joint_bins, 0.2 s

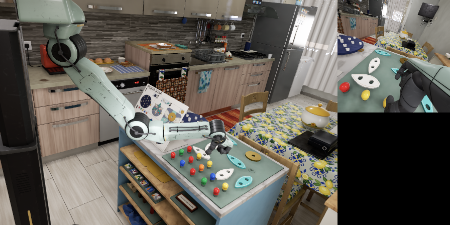R joints 25 37 63 33 -76 -27, 752 -162 104, -3 30 -95, 99 11 0, 35, tips 21 19 135, 21 93 136, 8 52 89, -13 49 80. Torso joints 741. Base. Camera 0 -982 812, 44 79 -43, 89 -43 11

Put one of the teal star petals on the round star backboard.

128 128 127 128 128 128 77 128 128 128 128 128 128 128 128 128 128 128 128 128 168 128 128
